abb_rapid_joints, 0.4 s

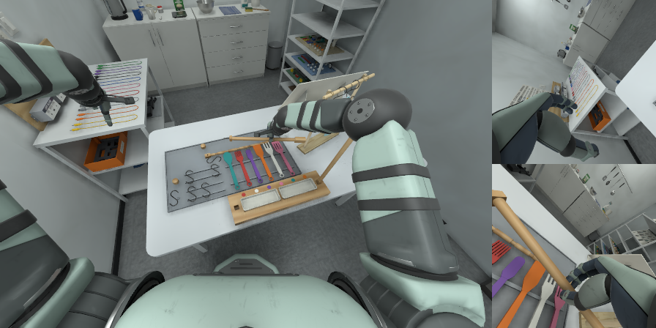R joints 116 3 29 77 28 0 -11, 645 -107 153, 1 -2 -100, 100 1 1, 11, tips 13 28 105, 20 51 105, 5 51 105, -9 36 47. L joints 153 18 -3 95 34 -5 -13, 561 455 351, 2 31 -95, -87 -47 -17, 65, tips 13 0 105, 20 -78 106, 6 -79 106, -8 -34 55. Torso joints 724. Base. Head 0 55. Camera 124 5 697, 57 0 -82, 0 -100 0
T_ROB_R: MoveAbsJ [116.3,3.3,28.8,77.2,27.9,-0.1,-10.5], vmax, fine, tool0;
T_ROB_R: g_MoveTo 10.8;
T_ROB_R: Set_thumb [13.2,27.7,104.5];
T_ROB_R: Set_index [19.7,51.3,104.9];
T_ROB_R: Set_middle [5.1,50.7,105.4];
T_ROB_R: Set_ring [-9.0,36.0,46.8];
T_ROB_L: MoveAbsJ [153.4,18.1,-3.4,94.8,34.4,-5.5,-12.9], vmax, fine, tool0;
T_ROB_L: g_MoveTo 65.4;
T_ROB_L: Set_thumb [12.5,-0.4,104.5];
T_ROB_L: Set_index [20.2,-78.0,105.6];
T_ROB_L: Set_middle [5.5,-78.7,105.6];
T_ROB_L: Set_ring [-8.4,-33.8,55.1];
Set_torso [724.2];
Set_base [0.0,0.0,0.0];
Set_head [0.1,55.0];

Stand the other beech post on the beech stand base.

T_ROB_R: MoveAbsJ [116.3,3.3,28.7,77.1,27.9,-0.1,-10.7], vmax, fine, tool0;
T_ROB_R: g_MoveTo 0.0;
T_ROB_R: Set_thumb [14.9,44.6,98.5];
T_ROB_R: Set_index [18.7,43.9,102.3];
T_ROB_R: Set_middle [4.6,41.6,101.5];
T_ROB_R: Set_ring [-9.0,36.1,46.8];
T_ROB_L: MoveAbsJ [153.4,17.9,-3.2,94.8,34.5,-5.5,-12.7], vmax, fine, tool0;
T_ROB_L: g_MoveTo 65.2;
T_ROB_L: Set_thumb [12.4,-0.5,104.5];
T_ROB_L: Set_index [20.2,-77.8,105.7];
T_ROB_L: Set_middle [5.5,-78.8,105.5];
T_ROB_L: Set_ring [-8.3,-33.8,55.2];
Set_base [-10.4,12.9,-2.0];
